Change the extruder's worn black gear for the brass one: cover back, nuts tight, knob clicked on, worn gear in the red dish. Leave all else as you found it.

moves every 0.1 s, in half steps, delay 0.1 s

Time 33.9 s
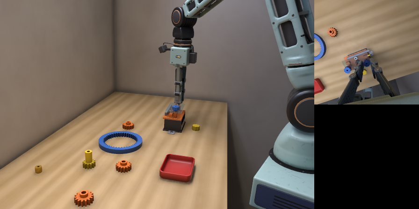C518 R522572500500600500534500594024e568466433

R500500500500426500500
R500500500500402500500
R500500500500392500500
R500500500500390500500
R500500500500390500500
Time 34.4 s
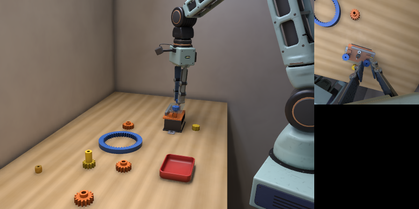C518 R522572500500600500449500586024e570466434

R500500500500390500500
R500500500500390500500
R500500500500390500500
R500500502500390498500
R500500502500388498500
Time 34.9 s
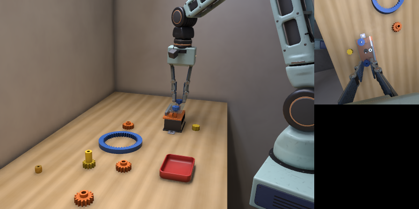C518 R522572500500600500400500499024e572466436

R500500500500390498500
R500500500500390498500
R500500502500390498500
R500498502500388498500
R500498500500390498500
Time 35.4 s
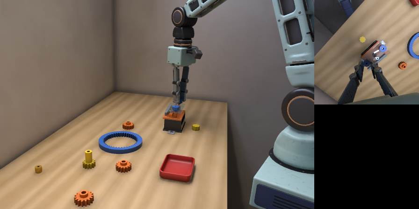C518 R522572500500600500450500413024e575466438

R500498500500390498500
R500498500500390498500
R500496500500390500500
R500496500500388500500
R500496500500390500500
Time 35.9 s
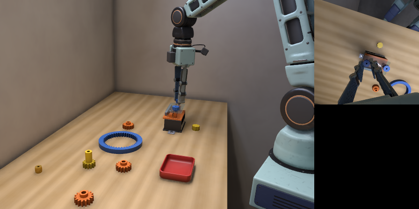C518 R522572500500600500540500408024e576466439

R500496500500390500500
R500494500500388500500
R500494500500390500500
R500498500500396500500
R500500500500410500500
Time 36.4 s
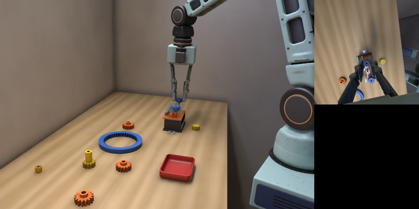C518 R522571500500600500600500498024e579466441

R500500500500446498500
hold
hold
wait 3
R500502500
hold
